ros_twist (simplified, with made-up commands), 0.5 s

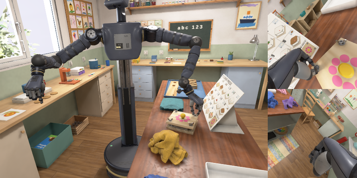R 577 -445 295, 0 -1 -100, 100 0 0, 0, tips 21 44 80, 17 48 125, 6 43 74, -10 40 66, -22 39 60. L 427 461 73, -1 0 -100, -71 -71 0, 1, tips 23 -36 124, 15 -60 126, 7 -44 67, -10 -41 59, -21 -40 54. Base. Camera 1413 5 629, -94 4 -34, 6 100 -5

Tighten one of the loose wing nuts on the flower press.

right_twist: {linear: {x: 0.000, y: 0.000, z: 0.000}, angular: {x: 0.00, y: 0.00, z: 0.00}}
right_gripper: {position: 0.000}
right_thumb: {thumb_x: 0.000, thumb_y: 0.000, thumb_z: 0.000}
right_index: {index_x: 0.000, index_y: 0.000, index_z: 0.000}
right_middle: {middle_x: 0.000, middle_y: 0.000, middle_z: 0.000}
right_ring: {ring_x: 0.000, ring_y: 0.000, ring_z: 0.000}
right_little: {little_x: 0.000, little_y: 0.000, little_z: 0.000}
left_twist: {linear: {x: 0.000, y: 0.003, z: 0.000}, angular: {x: 0.01, y: -0.01, z: -0.32}}
left_gripper: {position: 0.000}
left_thumb: {thumb_x: 0.000, thumb_y: 0.000, thumb_z: 0.000}
left_index: {index_x: 0.000, index_y: 0.000, index_z: 0.000}
left_middle: {middle_x: 0.000, middle_y: 0.000, middle_z: -0.002}
left_ring: {ring_x: 0.000, ring_y: 0.000, ring_z: -0.002}
left_little: {little_x: -0.001, little_y: -0.002, little_z: -0.001}
cmd_vel: {linear: {x: 0.000, y: 0.000}, angular: {z: 0.000}}
